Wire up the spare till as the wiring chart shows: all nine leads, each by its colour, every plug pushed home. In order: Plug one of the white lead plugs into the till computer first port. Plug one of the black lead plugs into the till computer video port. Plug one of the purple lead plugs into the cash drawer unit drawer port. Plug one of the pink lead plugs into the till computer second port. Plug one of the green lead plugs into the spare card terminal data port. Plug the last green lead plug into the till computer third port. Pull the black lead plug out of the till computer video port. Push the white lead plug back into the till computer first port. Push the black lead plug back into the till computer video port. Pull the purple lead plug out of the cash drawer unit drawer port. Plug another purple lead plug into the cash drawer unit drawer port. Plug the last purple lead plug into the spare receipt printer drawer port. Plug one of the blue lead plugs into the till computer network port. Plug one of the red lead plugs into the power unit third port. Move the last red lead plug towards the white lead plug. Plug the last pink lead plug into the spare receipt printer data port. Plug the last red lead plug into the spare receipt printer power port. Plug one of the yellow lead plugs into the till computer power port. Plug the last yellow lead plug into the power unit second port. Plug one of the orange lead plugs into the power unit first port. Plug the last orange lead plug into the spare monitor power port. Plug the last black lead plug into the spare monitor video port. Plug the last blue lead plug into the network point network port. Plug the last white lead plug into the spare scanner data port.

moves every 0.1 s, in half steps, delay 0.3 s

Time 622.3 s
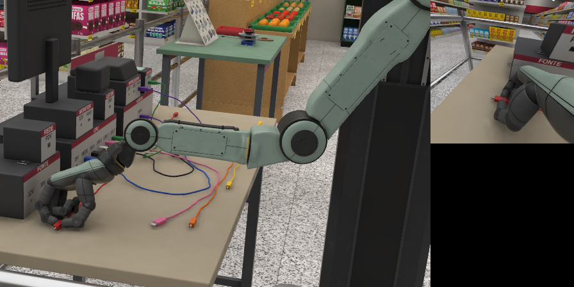C516 R428640565486588454403499526000t524541628i525567630m508552584r487549575e552588591

R504470500500506500500m500500496r500501497
R512442497500514500500t501519490i503482488r500501497
R525424494500526500500t500515493i502485491m500501497r500501497
R537416492500532500500t501518491i503482489r500501498
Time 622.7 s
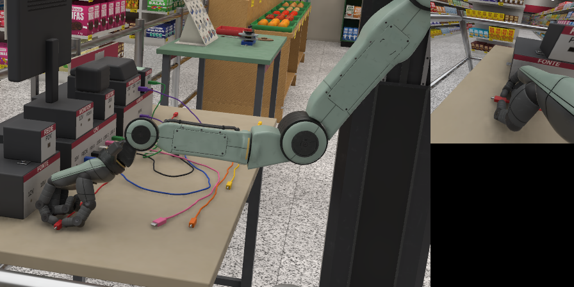C516 R428639565486588455404499527000t524542628i525568631m508552580r486550571e552589591

R547414489500536500500t502520489i503480487m500502499r500501499
R556420487500536500500m500501499
R562424486498536500500
R554440487498530500500
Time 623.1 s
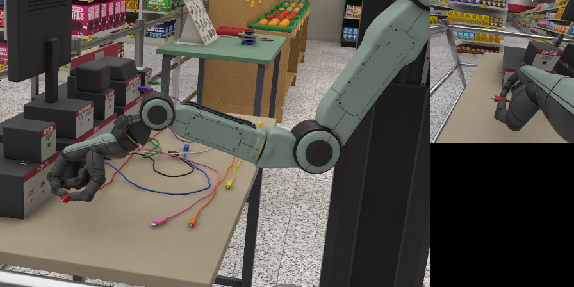C516 R434622564476588458411498546000t523542628i526568631m508553576r486551568e559592588

R529472493500516498500
R506494499
Rt503518490i503481487
Rt503514492i503484490m500500499r500501499
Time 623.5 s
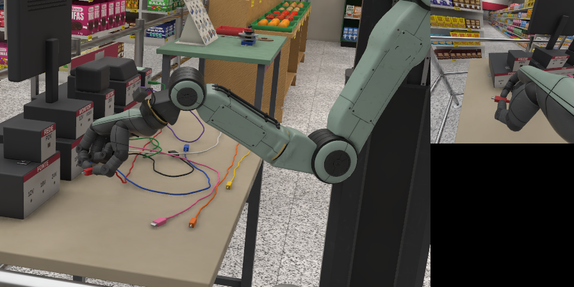C516 R446608562466587464425498567000t523542628i525568631m508554575r486551568e567596584

Rt502510495i501488493m500501498r500501498
Rt502508496i501490494m500500499 B504500500
Rr499500500 B513500500
Rm500499501r500500501 B526500500
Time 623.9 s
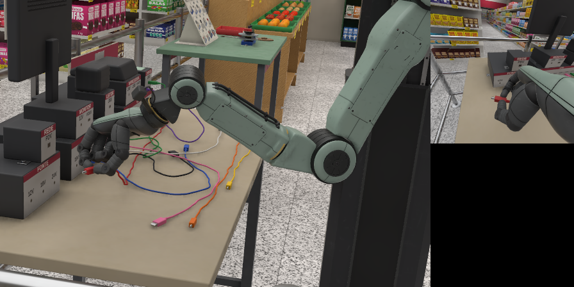C516 R446608562467587465426499567000t523542628i524568631m508554575r486552567e566596583

B537500501
B546500501
B551500501
B552500501
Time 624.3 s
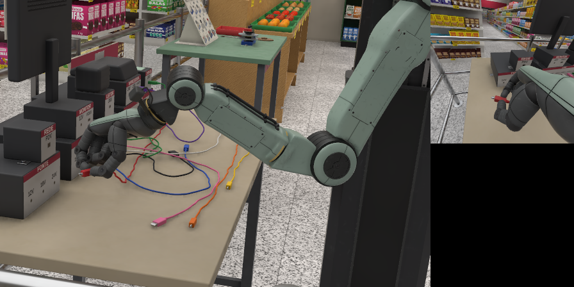C516 R445607555467587464426499567000t524542628i524568631m508554574r486552567e565596577

B551500501
B546500500
B538500500
B527500500
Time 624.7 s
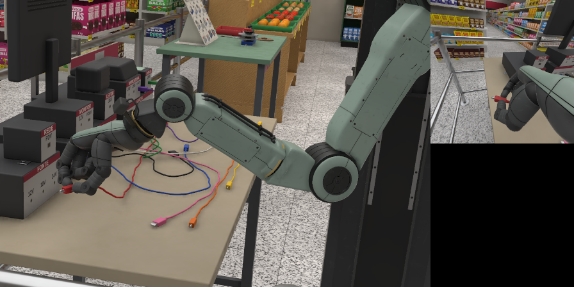C516 R441608531467587465426499567000t524542628i524568631m508554575r486552567e562596556

B515500500
hold
hold
hold
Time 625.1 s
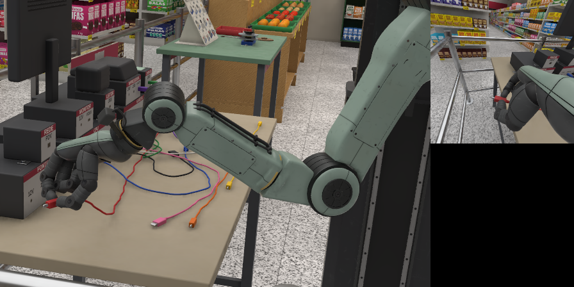C516 R439608516467588465426498567000t524542628i524568631m508554575r486552567e559595539

hold
hold
R501502506500502500500
R504508543500516500500
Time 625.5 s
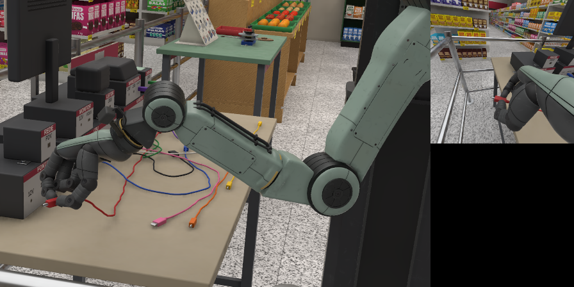C516 R439608517467587465426499567000t524542628i524568631m508554575r486552567e559595538

R506516581500530500500
R505520595500536500500
R505520593500536500500t501510496i502490494m500500501r500499500
R505522593500536500500t501512495i503488493
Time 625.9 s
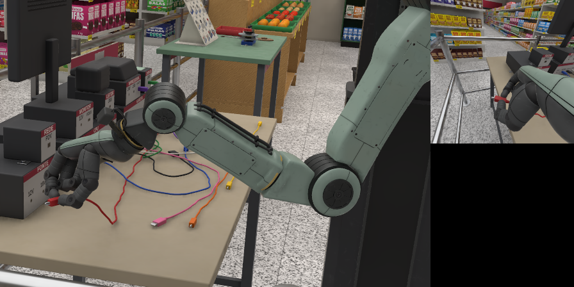C516 R439608520465587467429499571000t524542628i524568631m508554575r486552567e560596538

R503524595500536500500t501514493i503486491
R501522595502536500500t502516492i503484490
R501522595502538500500t502518491i502482488
R499522594502538500500t502520489i502480487
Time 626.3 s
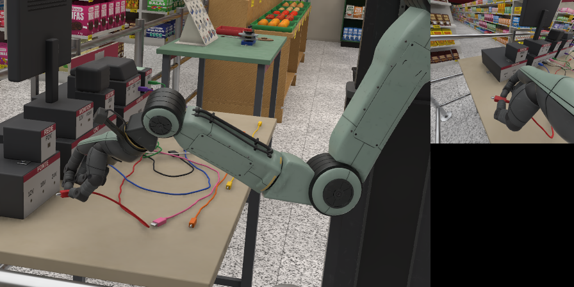C516 R439614545456587478454499589000t524542628i526568631m508554576r486552567e562597542

R497524592502536500500
R495526592500536500500
R493526594500538500500
R491526592502538500500
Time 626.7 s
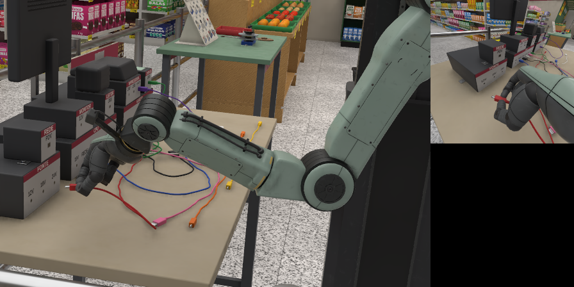C516 R439619567452587491480499598000t524542629i525568631m508554576r486552567e559596545

R487528589502536500500
R481530589502530500500
R475532584500522500500
R470530563500512500500
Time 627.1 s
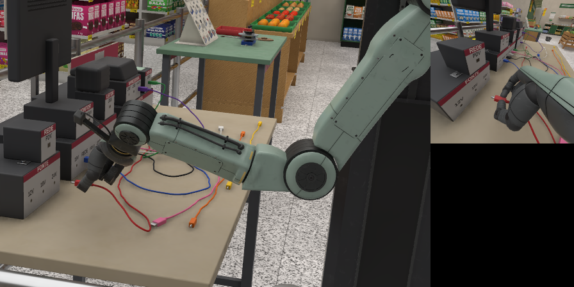C516 R437625588451587505509499600000t524542629i525568631m508554576r486552567e552593549

R470526541
R480514518
R494504503
Rt502518490i503482488
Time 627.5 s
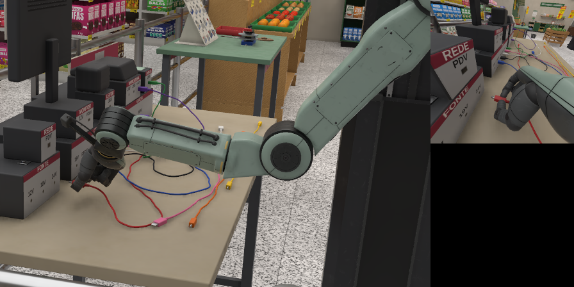C516 R431632605452587512523499597000t524542629i525568631m508554576r486552567e541586555

Rt502514493i503485491m500501499r500501499
R498500500t501510495i501489493m500501498
R488500503500500496500t501509496i502491495m500500499
R478500504501500492500
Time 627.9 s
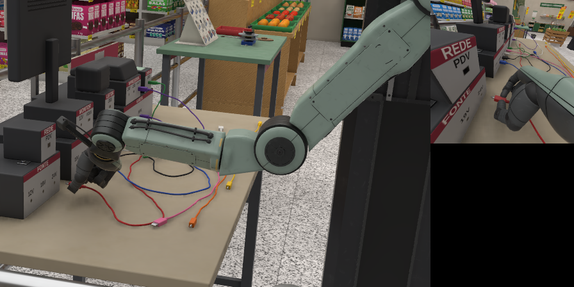C516 R429633606452587512522499597000t524542629i525568631m508554576r486552567e538584556

R478498504499498494500t501510495i502490494m500500501r500499501
R482498502498498496500m500500501
R486498503t501509495
R490498503t501509496i502491495
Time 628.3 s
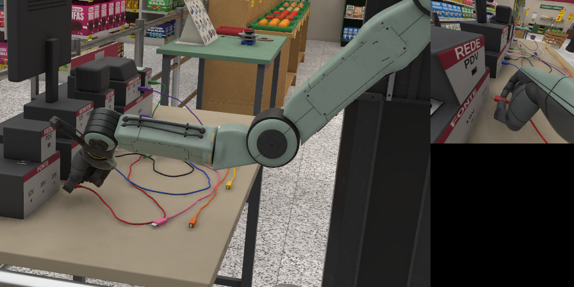C516 R426634607455588512522498598000t524542629i525568631m508554574r486553566e534580557

R492498501
R492500501
R492500501
R494500501
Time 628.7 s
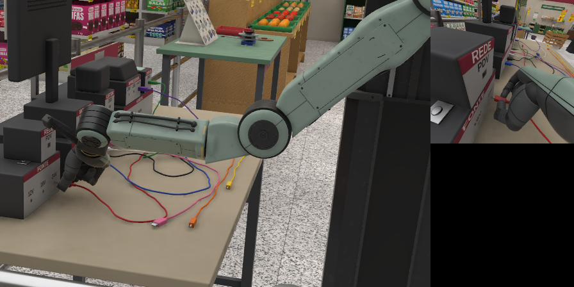C516 R423633607456589511522498598000t524542629i525568631m508554575r486552567e530576557

Rt501510495i502490494
R496498500t501512494i502488493
Rt502514493i503486491
Rt502516492i503484490
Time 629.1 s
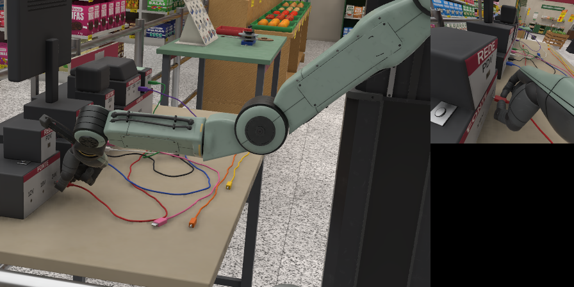C516 R422634607456589511522498598000t524542628i525568631m508554575r486552567e528575558

Rt503518490i504482489
R496500500500502500500t503520489i505481487
R494500501500506500500
R494500501500508502500
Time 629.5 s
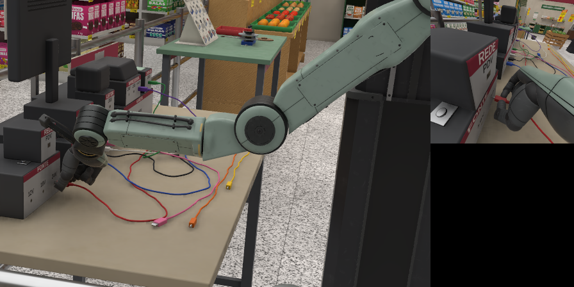C516 R421633607456589511522498598000t524542628i524568631m508554575r486552567e528575558

R492500501500510504500
R490498501500508502500
R490498501
R488498501
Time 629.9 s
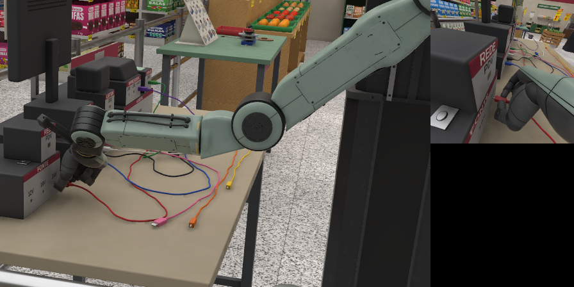C516 R421634607456589513526498597000t523542628i524568631m508554575r486552567e527573558

R488498501
R486498501
R486498503
R484496502
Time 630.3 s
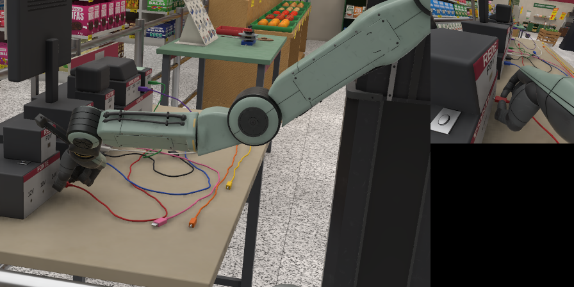C516 R420634608456589515529499596000t522542628i524568631m508554575r486552567e524571558

R484498500
R486498501
R488498501
R488498501
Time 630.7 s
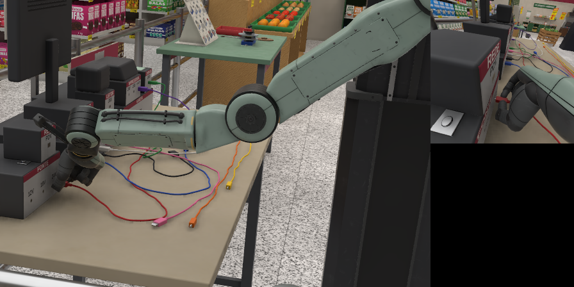C516 R419634608456589515529498596000t521542628i524568631m508554575r486552567e523569558

hold
hold
R494498499t504512494i503487493
R498498498t501502499i501498499
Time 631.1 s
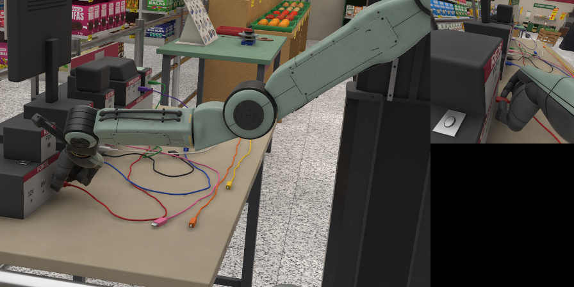C516 R419634608456589515529498596000t521542628i524568631m508554575r486552567e522568558

R498498498t500499500i500501500
R498494500
R502488498t499499500i499501500
R506480499t500499500
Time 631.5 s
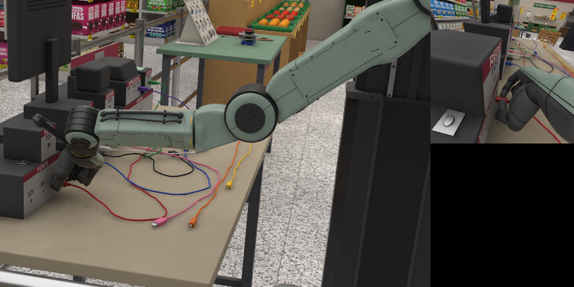C516 R419634608456588515529499596000t522542628i526568631m508554575r486552567e523569558

R517470496t500496500i499504499
R525462494t501495500i499507499m500499506r500498505
R529462495499490494500m500499507r500497508
R531466495497478486500t501499500m500500507r500497508
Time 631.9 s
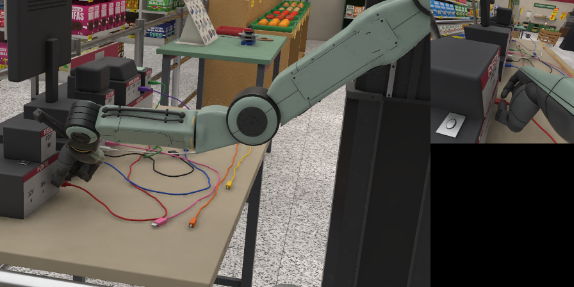C516 R420630608456588515529499596003t521540628i524570631m508554575r486552567e524570558

R530472497498474482500m500500507r500499507
R530476497498472482500m500500506r500500505
R528478497498472482500m500499505
R528476497500472482500t500500501m500500502
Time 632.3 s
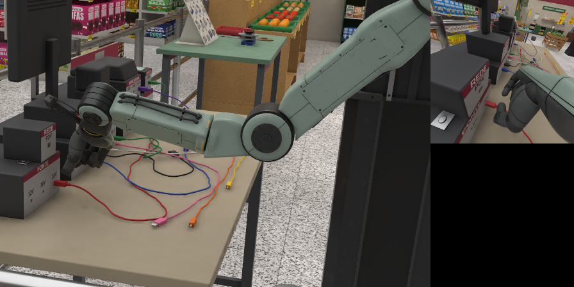C516 R427622606461592509518498598010t522536628i523576630m508553583r486548575e532578557

R531478495502472480500m500500502r500500501
R530478497502472480500m500500501
R530480497502472482500
R531480495504472482500
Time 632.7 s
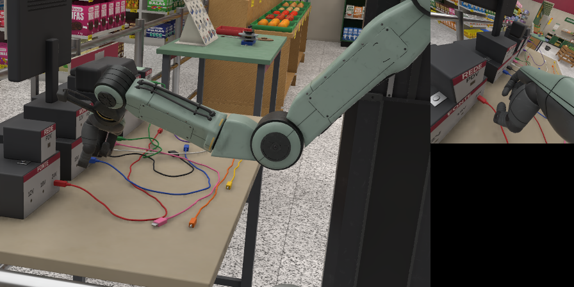C516 R434617605473596502496497600009t522537628i523577630m508553588r486548579e537582559

R531480495504474480500
R531482495506474480500
R531484493506472482500
R531484493508472483500
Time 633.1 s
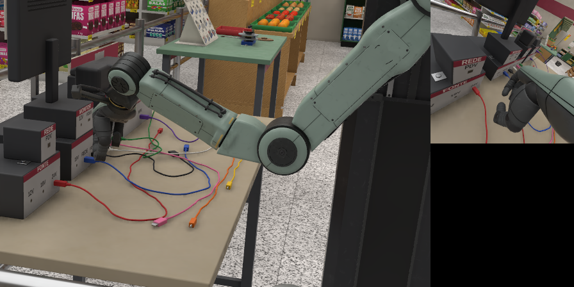C516 R441612604487599500474496596009t522537629i523577630m508553589r486548580e540585559

R531482495508472485500
R531486495508474485500
R519492496505486490500
hold
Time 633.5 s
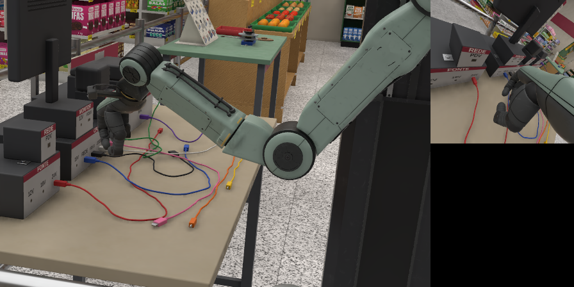C516 R449609603500600505453496588009t522537629i523577630m508553589r486548580e543587559

hold
R500500502500500500500
hold
hold
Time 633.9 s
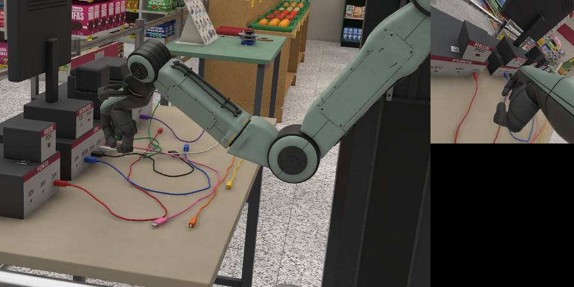C516 R452607603505600508445496583009t522537629i523577630m508553589r486548580e546588559

B497500500
B492500500
B486500500
B480500499
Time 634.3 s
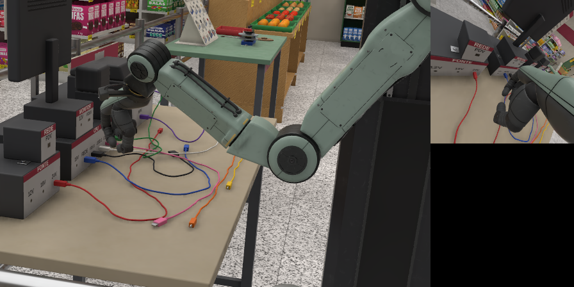C516 R452607603505600508445496583009t522537629i523577630m508553589r486548580e546588559

B474500499
B469500499
B464500499
B459500499
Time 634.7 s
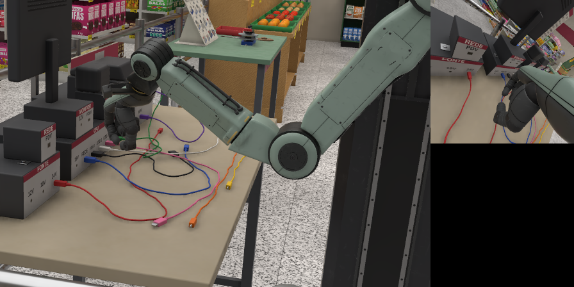C516 R453607610505600508445496583009t522537629i523577630m508553589r486548580e547588565

B455500499
B451500499
B447500499
R500500500 B444500499
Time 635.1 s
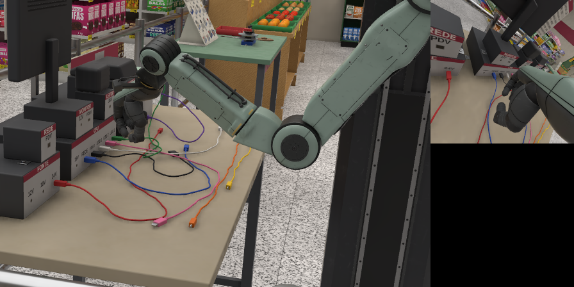C516 R456607627505600508445496584009t522537629i523577630m508553589r486548580e549588581

B442500499
B439500498
B437500498
B437500498
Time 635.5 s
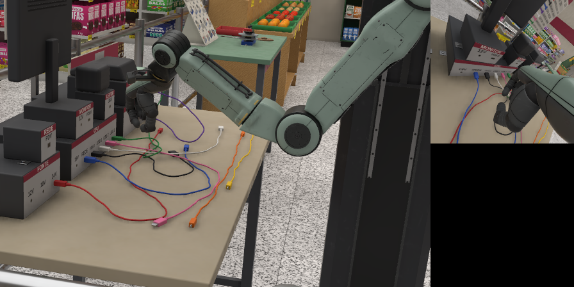C516 R460607651505600508445496584009t522537629i523577630m508553589r486548580e553588604

B437500499
B436500499
B437500499
B438500498
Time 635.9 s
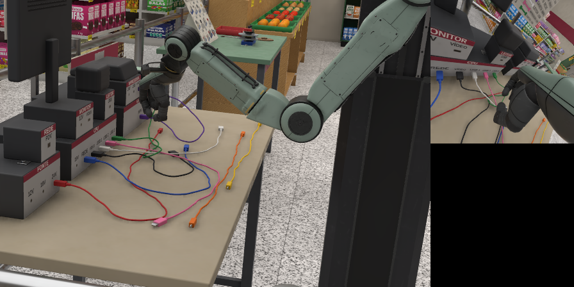C516 R465607680505600508446496584009t522537629i523577630m508553589r486548580e557588632

B440500498
B442500498
B445500499
B449500499
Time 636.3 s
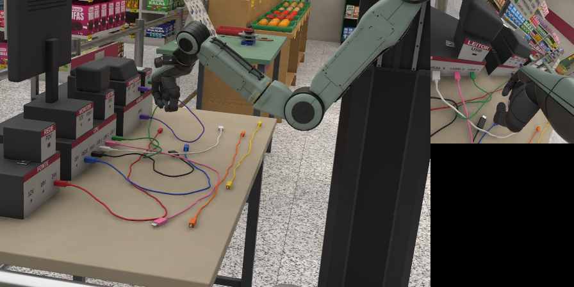C516 R470607708505600508446496584009t522537629i523577630m508553589r486548580e562588660

B452500499
B456500499
B461500499
B465500499
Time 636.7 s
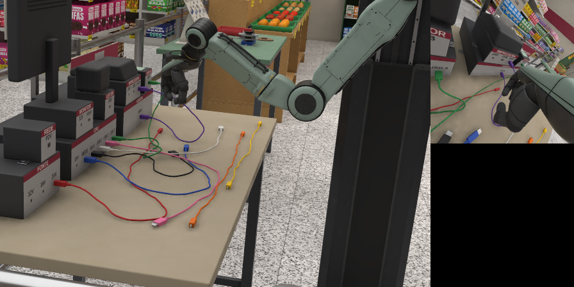C516 R474607733505600508446496584009t522537629i523577630m508553589r486548580e567588684

B470500499
B476500500
B482500500
B487500500
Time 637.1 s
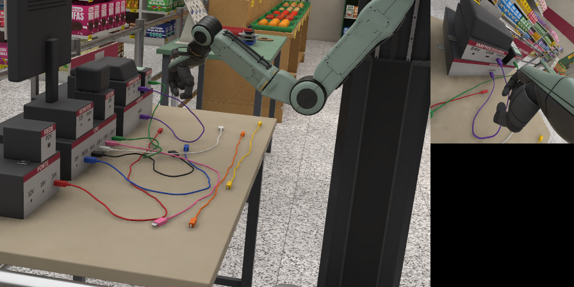C516 R478607750505600508447496585009t522537629i523577630m508553589r486548580e570588702

B493500500
hold
hold
R486506499505488492500
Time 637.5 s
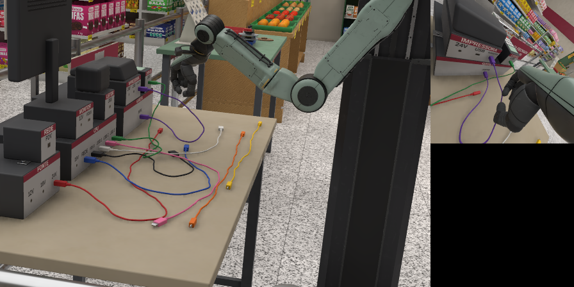C516 R479607757505600508447496585009t522537629i523577630m508553589r486548580e571588711

R474512499509474487500
R472516501511470487500
R472518499513470487500
R474518497515470487500
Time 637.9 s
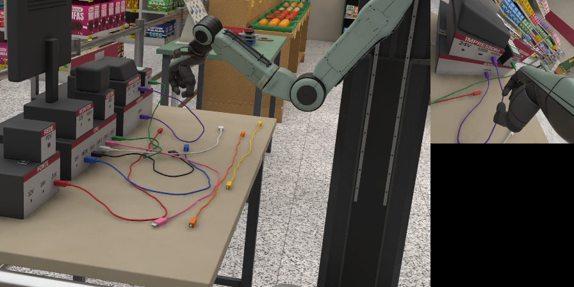C516 R477608757508599511441496581009t522537629i523577630m508553589r486548580e571588712

R474518497515470489500
R476520498515470491500
R476522498515470491500
R480524498517470492500
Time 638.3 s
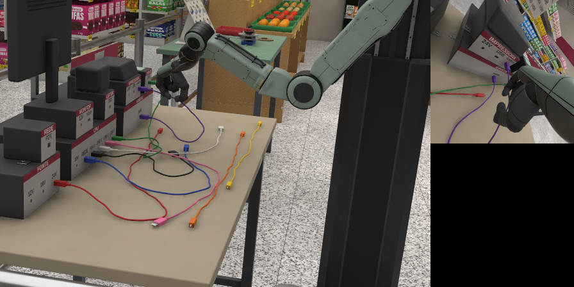C516 R471612758515596524424496564009t522537629i523577630m508553589r486548580e568586711

R482524498517470494500
R484526498517470494500
R486528499519470496500
R488530497519470496500
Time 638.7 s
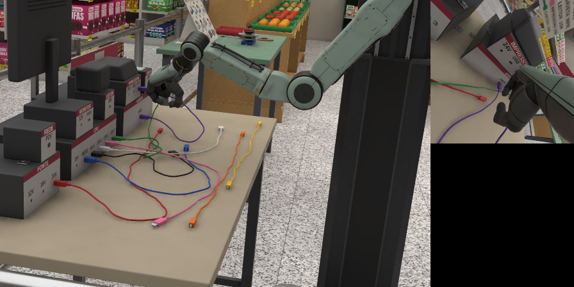C516 R466617758515591539410495544009t522537629i523577630m508553589r486548580e568586710

R490530497516472498500
R494536497514476499500
R498536500512480499500
R500522500508488501500
